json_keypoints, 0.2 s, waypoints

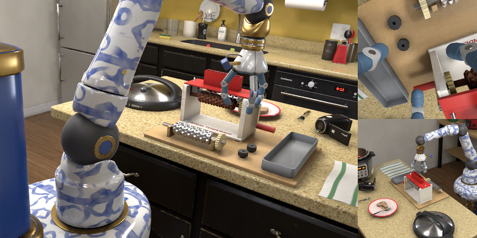R 494 -149 149, 1 -1 -100, 79 61 0, 77, tips 0 -46 147, 40 23 147, -40 23 147. Base. Camera -429 -481 438, 81 47 -34, 53 -85 8
{"arm": {"points": [492.7, -148.0, 268.8, 455.1, -178.3, 148.7, 532.0, -119.3, 148.9], "thumb": [0.0, -46.3, 146.8], "index": [40.2, 23.2, 146.9], "middle": [-40.4, 23.5, 146.5]}, "base": [0.0, 0.0, 0.000]}

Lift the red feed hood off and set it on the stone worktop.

{"arm": {"points": [502.4, -119.4, 301.6, 459.1, -142.7, 181.8, 545.4, -96.9, 181.5], "thumb": [0.0, -46.5, 146.8], "index": [40.9, 23.0, 146.8], "middle": [-41.0, 23.8, 146.5]}}
